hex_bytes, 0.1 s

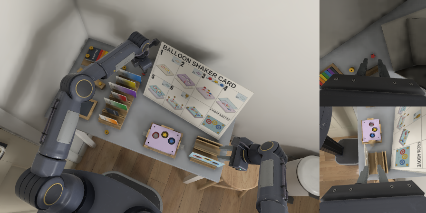R 284 953 163, -47 87 17, 34 0 94, 27. L -38 1048 589, 5 100 4, 55 0 -83, 30. Base. Camera 1109, 4 94 35, 100 -4 0

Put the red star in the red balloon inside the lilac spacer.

800800800800800800C1880480E872800800800BA0800800800
